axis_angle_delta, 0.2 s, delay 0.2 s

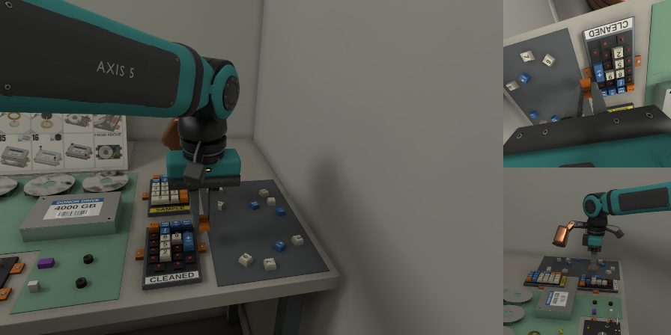R 577 124 54, 1 1 -100, -76 64 0, 16. Camera 255 -191 379, 74 51 -45, 60 -80 7

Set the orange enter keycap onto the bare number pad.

position: -5.6 -2.4 -1.4; rotation: -0.59 0.38 0.71 0.9; gripper: 0.0
